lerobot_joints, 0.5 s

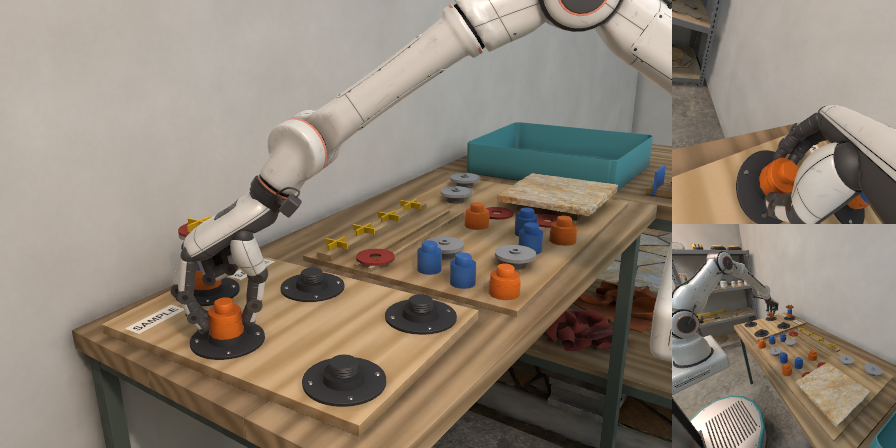R joints -23 48 77 8 22 -23, 766 338 881, 0 1 -100, 87 49 0, 44, tips 20 33 176, 35 98 178, 8 99 178, -15 61 79, -31 59 72. Torso joints 541. Base. Camera 150 1050 1355, 47 -81 -34, -87 -49 -4
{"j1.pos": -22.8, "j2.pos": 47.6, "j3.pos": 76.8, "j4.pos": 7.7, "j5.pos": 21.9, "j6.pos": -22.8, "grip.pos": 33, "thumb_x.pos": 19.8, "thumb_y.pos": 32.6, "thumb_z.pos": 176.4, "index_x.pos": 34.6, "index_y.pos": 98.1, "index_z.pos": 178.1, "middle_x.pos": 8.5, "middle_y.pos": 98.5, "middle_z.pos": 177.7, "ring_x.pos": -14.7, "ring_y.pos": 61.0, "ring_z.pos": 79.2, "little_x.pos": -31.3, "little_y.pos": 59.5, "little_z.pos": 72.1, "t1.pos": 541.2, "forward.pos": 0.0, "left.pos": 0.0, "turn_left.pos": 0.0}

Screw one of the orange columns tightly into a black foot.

{"j1.pos": -22.9, "j2.pos": 45.7, "j3.pos": 76.8, "j4.pos": 4.5, "j5.pos": 24.0, "j6.pos": -20.0, "grip.pos": 36, "thumb_x.pos": 20.2, "thumb_y.pos": 29.7, "thumb_z.pos": 176.6, "index_x.pos": 35.1, "index_y.pos": 101.9, "index_z.pos": 178.3, "middle_x.pos": 8.4, "middle_y.pos": 101.0, "middle_z.pos": 178.0, "ring_x.pos": -15.0, "ring_y.pos": 61.5, "ring_z.pos": 78.9, "little_x.pos": -30.6, "little_y.pos": 59.4, "little_z.pos": 72.0, "t1.pos": 541.4, "forward.pos": -0.1, "left.pos": 0.1, "turn_left.pos": 0.0}
